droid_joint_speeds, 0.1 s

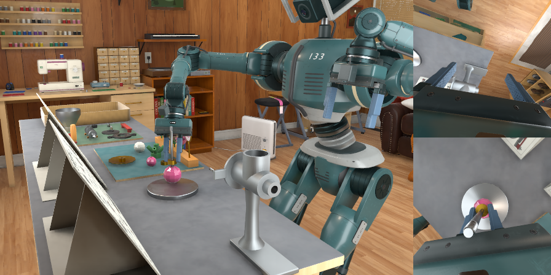R joints 97 43 -111 102 -90 50 3, 508 -133 105, 23 32 -92, 82 -57 1, 26. L joints 127 90 -93 138 -73 105 -130, 289 330 288, 20 0 -98, 0 100 0, 110. Torso joints 346. Base. Camera 1013 921 467, -50 -83 -25, -86 51 0

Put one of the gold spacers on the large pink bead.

[-0.06, -0.01, -0.02, -0.02, -0.05, -0.06, 0.00, 1.00, 0.00, 0.00, 0.00, 0.00, 0.00, 0.00, 0.00, 0.00, 0.000, 0.000, 0.000, 0.00]
